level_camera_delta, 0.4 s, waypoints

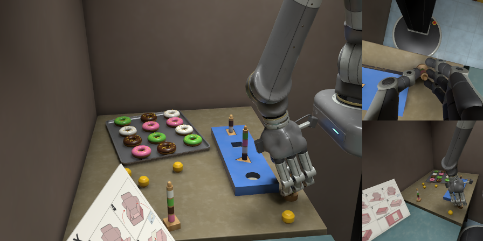R 260 577 901, 27 96 6, 26 -1 -97, 11, tips 0 -17 175, 30 15 177, 0 18 178, -30 15 177. Camera 629, -1 40 91, 100 3 0

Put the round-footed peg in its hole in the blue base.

R499490500500500500489t500503499i500500500m500494498r500500500
